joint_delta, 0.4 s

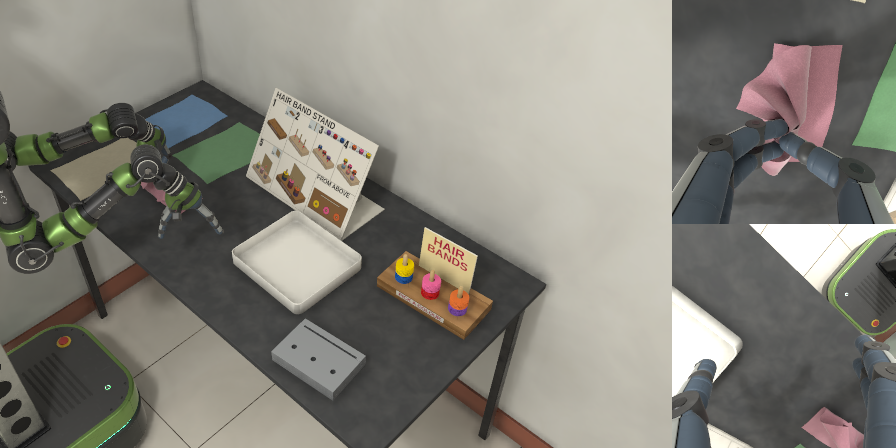R joints 21 -7 127 -15 -83 -160, 420 -382 943, 0 0 -100, -71 71 0, 126, tips 0 -75 146, 12 75 147, -12 74 147. L joints -34 16 89 -23 -71 -144, 549 -50 877, 1 0 -100, 100 1 1, 0, tips 0 5 140, 12 -5 143, -12 -7 143. Torso joints 658. Base. Camera -278 -1570 2214, 53 50 -69, 69 -73 0

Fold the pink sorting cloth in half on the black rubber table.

Rt500500500i500499500m500499500 L514525461528490484500t500476484i500520489m500522488 B500500500
